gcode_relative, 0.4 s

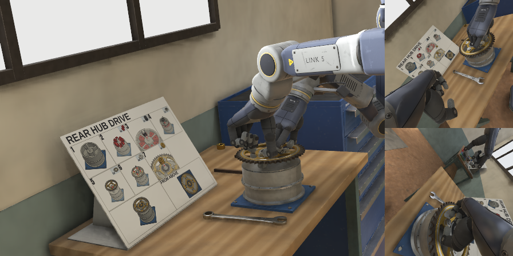R 382 -39 129, 26 -9 -96, 32 95 0, 13, tips 17 27 106, 17 66 108, 7 43 74, -10 41 66, -21 39 59. L 393 220 202, 0 0 -100, -76 65 0, 15, tips 18 -26 106, 17 -68 108, 6 -43 74, -10 -40 66, -21 -39 60. Base. Camera 171 1263 544, 32 -92 -24, -95 -29 -12

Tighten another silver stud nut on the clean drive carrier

T1 G91 G1 X-0.3 Y-0.4 Z-0.6 A0.0 B0.0 C0.0 S3.3
T1 M100 (thumb) 0.1 5.1 -0.3
T1 M100 (index) 1.1 -9.5 -0.3
T2 G91 G1 X0.0 Y0.0 Z0.0 A0.0 B0.0 C0.0 S14.9
